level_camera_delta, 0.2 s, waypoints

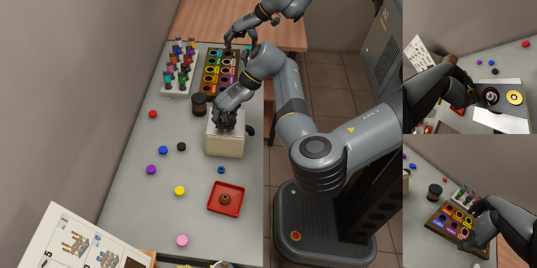R 136 646 968, -1 100 0, -99 -1 16, 73, tips 17 2 123, 28 91 125, 6 91 125, -13 40 67. L 60 664 621, 0 100 0, 88 0 48, 16, tips 16 -30 123, 25 -61 125, 6 -62 124, -14 -43 56. Base. Camera 1642, -2 76 65, 100 2 0

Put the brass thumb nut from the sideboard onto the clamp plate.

R499500500500500500501t500500500i500501500m500501500r500500500 L500503500500522500485t503480494i499512496m500508497r500501500 B500500500
